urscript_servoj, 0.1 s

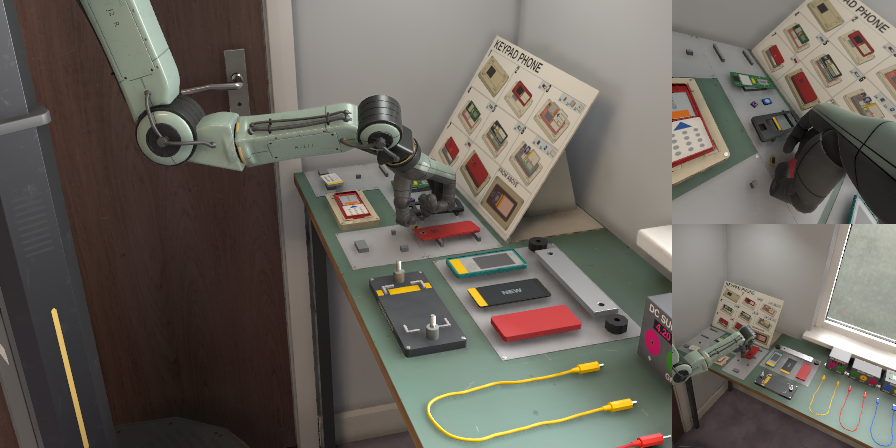R joints 45 8 90 28 -74 -50, 511 -283 18, 0 0 -100, 100 5 0, 8, tips 22 37 128, 24 76 130, 8 52 89, -13 48 80. Torso joints 721. Camera -404 -1189 667, 55 70 -45, 77 -64 -4
servoj([0.7848, 0.1420, 1.5723, 0.4854, -1.2848, -0.8710])
rq_move(237)
set_thumb([0.022, 0.037, 0.128])
set_index([0.024, 0.076, 0.130])
set_middle([0.008, 0.052, 0.089])
set_ring([-0.013, 0.048, 0.080])
set_torso([0.721])

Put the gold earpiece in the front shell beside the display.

servoj([0.7750, 0.1294, 1.5691, 0.4853, -1.2642, -0.8819])
